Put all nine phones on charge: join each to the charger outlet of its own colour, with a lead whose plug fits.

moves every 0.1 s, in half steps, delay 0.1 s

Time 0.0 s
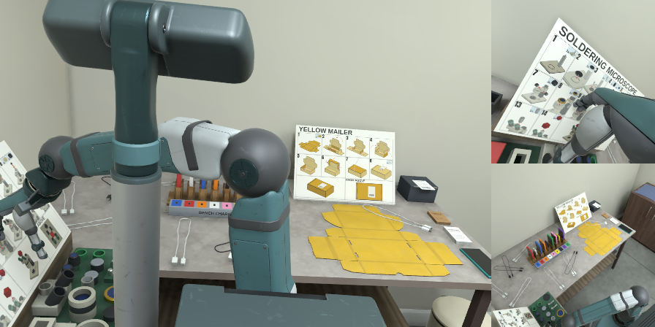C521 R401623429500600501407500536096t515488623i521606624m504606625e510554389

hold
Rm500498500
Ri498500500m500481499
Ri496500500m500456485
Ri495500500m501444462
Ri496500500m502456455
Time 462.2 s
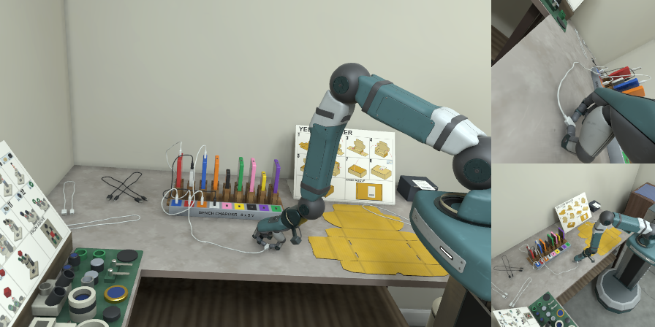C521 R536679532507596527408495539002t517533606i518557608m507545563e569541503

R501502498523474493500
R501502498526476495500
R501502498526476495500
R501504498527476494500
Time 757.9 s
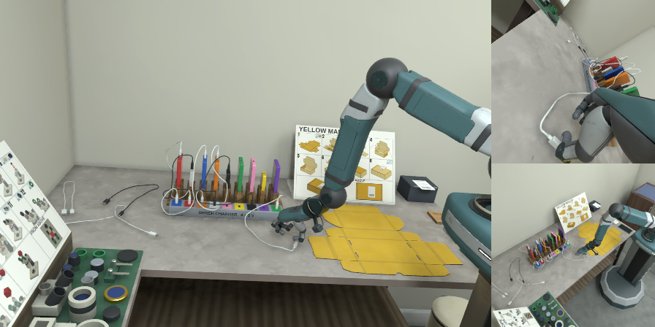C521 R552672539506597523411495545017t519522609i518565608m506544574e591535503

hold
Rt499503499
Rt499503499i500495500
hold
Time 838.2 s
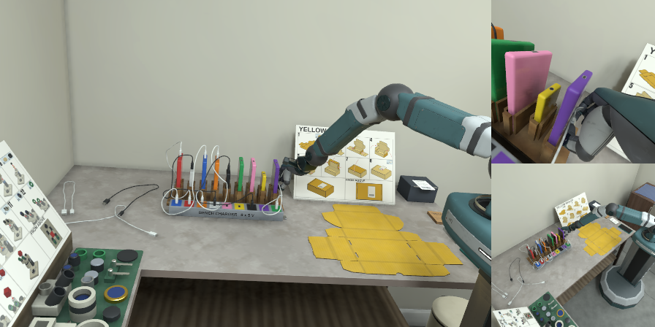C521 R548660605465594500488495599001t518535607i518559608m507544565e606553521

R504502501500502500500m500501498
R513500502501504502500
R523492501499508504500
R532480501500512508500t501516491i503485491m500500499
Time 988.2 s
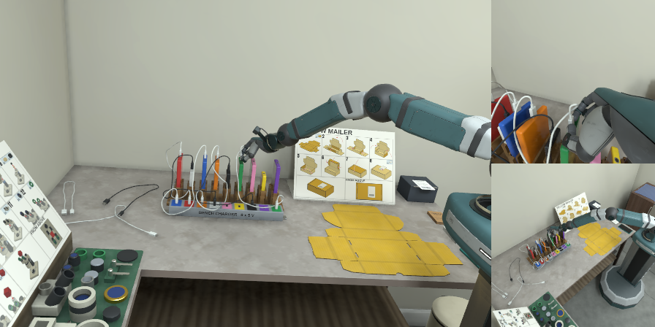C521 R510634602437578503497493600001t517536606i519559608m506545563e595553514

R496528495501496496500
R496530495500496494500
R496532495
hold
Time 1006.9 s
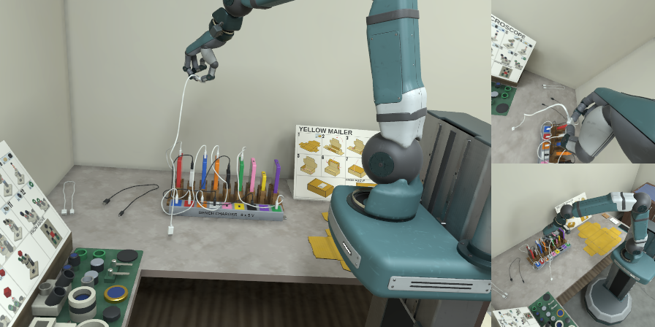C521 R480553529510599505417505555002t519533607i519557608m507545563e567483457

R600488506499516498500
R564496504499510498500
R524500505
Rt501513493i502487491
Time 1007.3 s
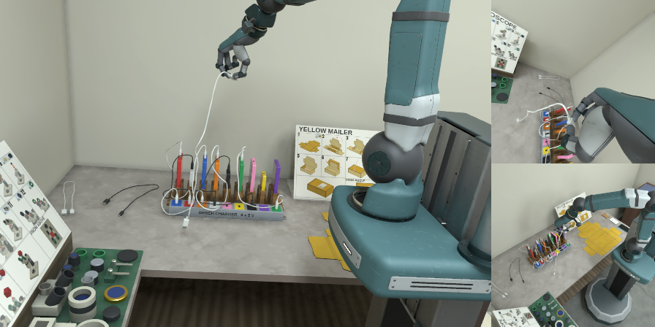C521 R499550529510599504423506563002t519533607i519557608m507545563e577481448

Rt501509495i501491494
Rt501506497i501493496
hold
hold
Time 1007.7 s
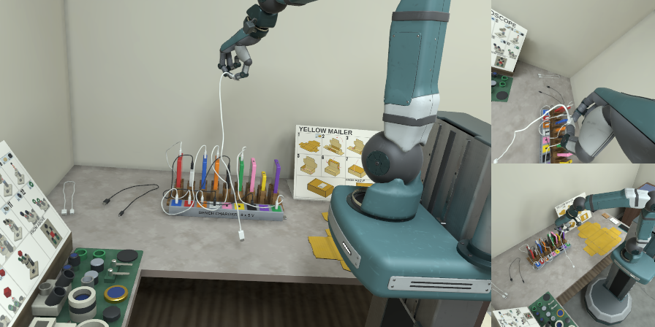C521 R499550530511599503423506563002t519533607i518557608m507545563e577481449

hold
hold
hold
hold
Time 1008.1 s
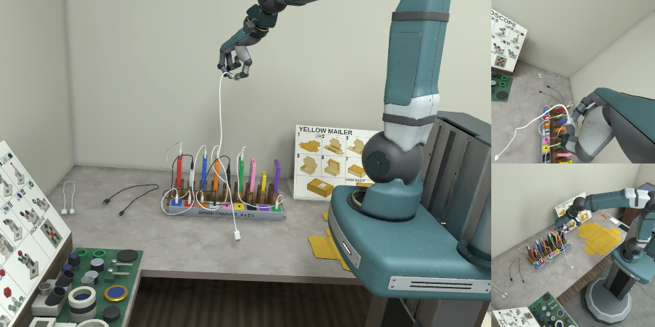C521 R499550530511599503423506563002t519533607i519557608m507545563e577481449

hold
hold
hold
hold
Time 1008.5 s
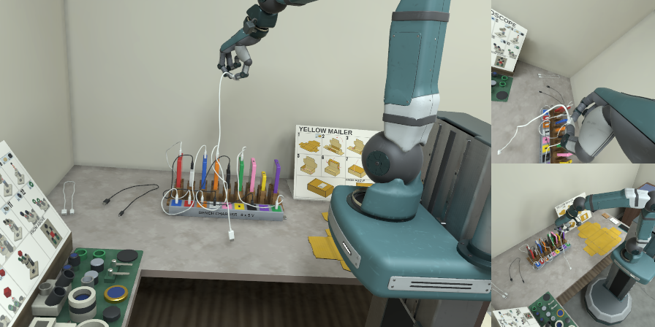C521 R499550530511599504423506563002t519533607i519557608m507545563e577481449

hold
hold
hold
hold
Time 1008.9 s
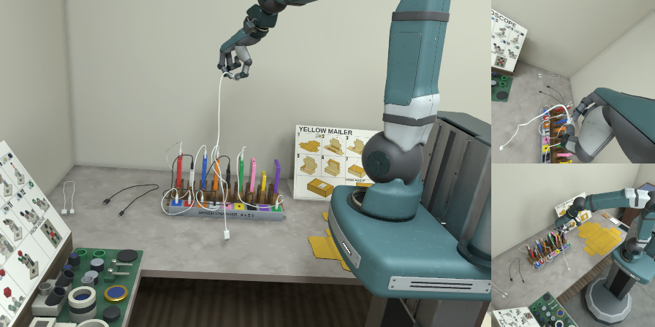C521 R499550530511599504423506563002t519533607i519557608m507545563e577481449

hold
hold
hold
hold
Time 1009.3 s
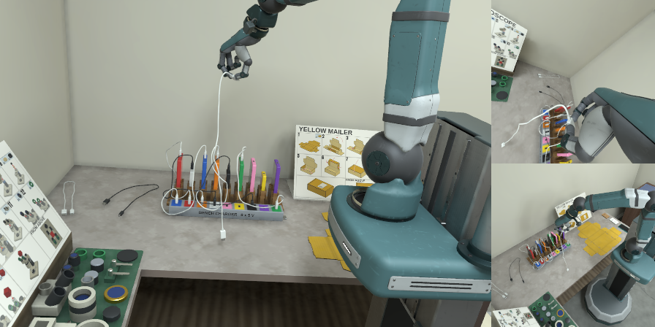C521 R499550530511599504423506563002t519533607i519557608m507545563e577481449

hold
hold
hold
hold
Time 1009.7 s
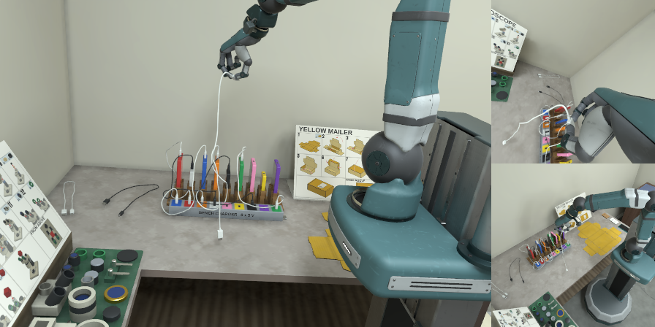C521 R499550530511599504423506563002t519533607i519557608m507545563e577481449

hold
hold
hold
hold
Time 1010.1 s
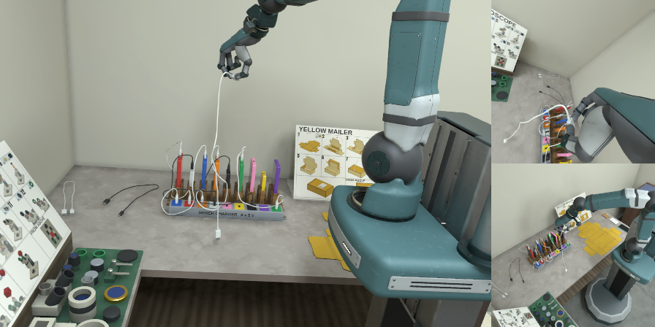C521 R499550530511599504423506563002t519533607i519557608m507545563e577481449

hold
hold
hold
hold
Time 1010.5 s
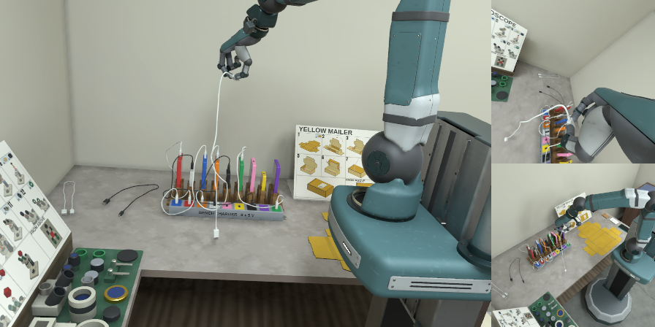C521 R499550530511599504423506563002t519533607i519557608m507545563e577481449

hold
hold
hold
hold
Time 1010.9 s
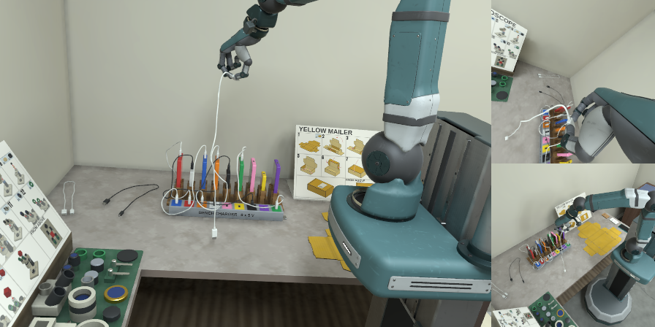C521 R499550530511599504423506563002t519533607i519557608m507545563e577481449

hold
B499500500
B493500500
B482500500
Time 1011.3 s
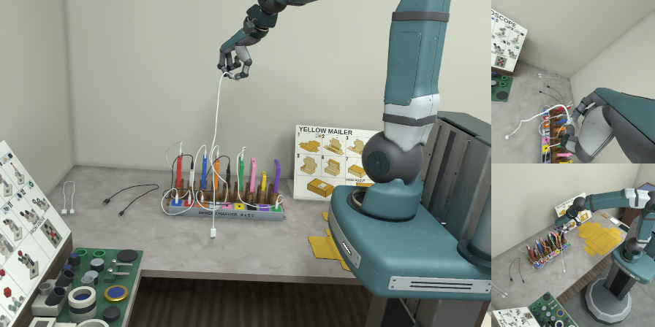C521 R499550530511599504423506563002t519533607i519557608m507545563e577481449

R504498499501500502500 B469500500
R508498500 B458500499
B449500499
B443500499
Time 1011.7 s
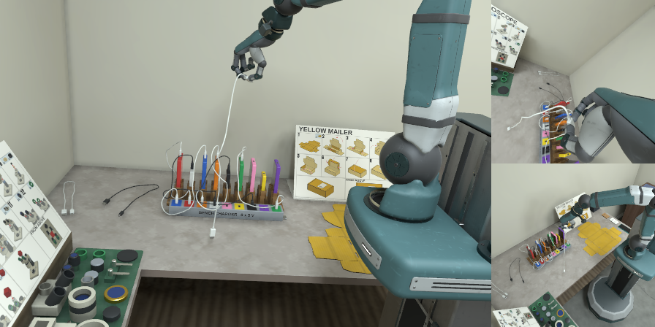C521 R512550531511599504423506563002t519533607i519557608m507545563e590481449

B439500499
B437500499
B437500499
B440500499
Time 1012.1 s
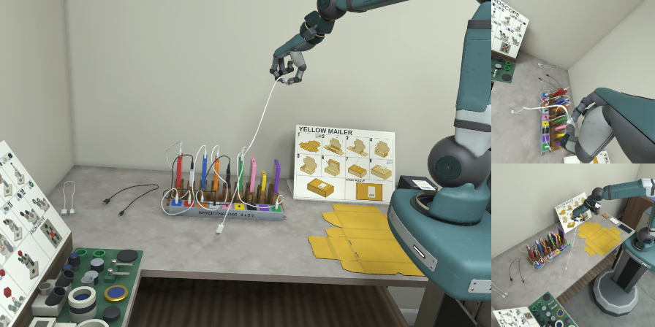C521 R538550533511599504423506564002t519533607i519557608m507545563e616481451

B447500499
B455500499
B464500500
B475500500
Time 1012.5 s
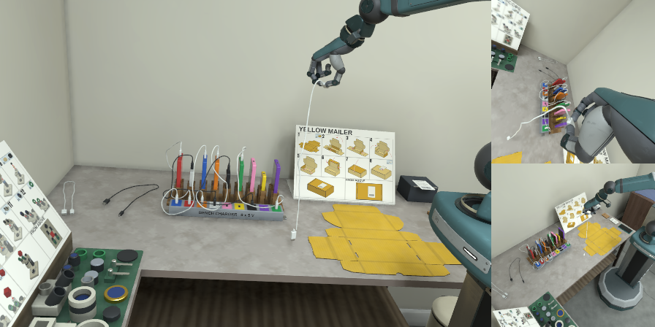C521 R563550534511599504423506564002t519533607i519557608m507545563e640481452

B487500500
hold
hold
hold
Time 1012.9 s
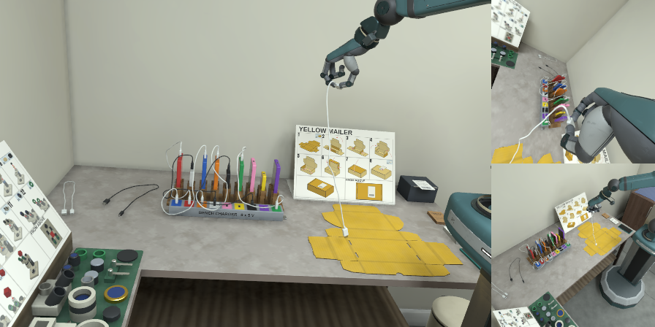C521 R570550535511599504423506564002t519533607i519557608m507545563e647481453

hold
hold
hold
hold
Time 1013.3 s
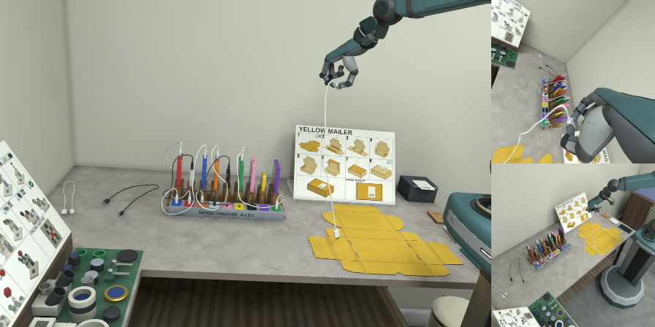C521 R569550535511599504423506564002t519533607i519557608m507545563e647481453

hold
hold
hold
hold
